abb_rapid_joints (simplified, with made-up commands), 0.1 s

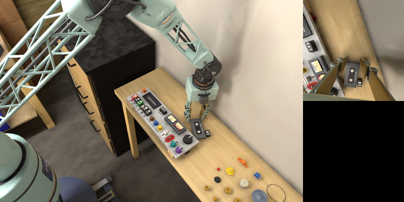R joints 13 50 93 0 37 103, 851 -193 32, 0 0 -100, 89 -45 0, 55. Torso joints 164. Base. Camera 331 -625 947, 33 54 -78, 84 -55 -2
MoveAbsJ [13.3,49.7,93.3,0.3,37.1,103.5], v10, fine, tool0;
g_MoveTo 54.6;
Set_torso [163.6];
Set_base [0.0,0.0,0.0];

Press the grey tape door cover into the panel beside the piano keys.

MoveAbsJ [13.3,49.7,93.2,0.3,37.3,103.5], v10, fine, tool0;
g_MoveTo 45.6;
Set_base [0.1,0.0,0.0];
